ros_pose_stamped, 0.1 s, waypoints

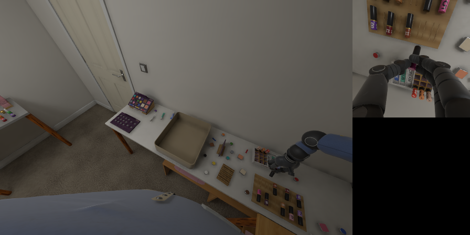R 587 -548 124, 1 -18 -98, 3 98 -18, 1, tips 0 -12 174, 15 4 173, -15 21 178. Base. Camera 129 15 968, 61 22 -76, 33 -95 -1
pose: {position: {x: 0.5871, y: -0.5484, z: 0.1236}, orientation: {x: 0.016, y: 0.996, z: -0.089, w: 0.006}}
gripper: {position: 0.0014}
thumb: {thumb_x: 0.0000, thumb_y: -0.0117, thumb_z: 0.1744}
index: {index_x: 0.0152, index_y: 0.0035, index_z: 0.1729}
middle: {middle_x: -0.0152, middle_y: 0.0208, middle_z: 0.1785}
base: {forward: 0.0000, left: 0.0000, turn_left: 0.000}

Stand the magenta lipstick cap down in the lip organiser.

pose: {position: {x: 0.6122, y: -0.5466, z: 0.1209}, orientation: {x: 0.028, y: 0.992, z: -0.105, w: 0.070}}
gripper: {position: 0.0000}
thumb: {thumb_x: 0.0000, thumb_y: 0.0004, thumb_z: 0.1690}
index: {index_x: 0.0152, index_y: 0.0032, index_z: 0.1720}
middle: {middle_x: -0.0152, middle_y: 0.0000, middle_z: 0.1705}
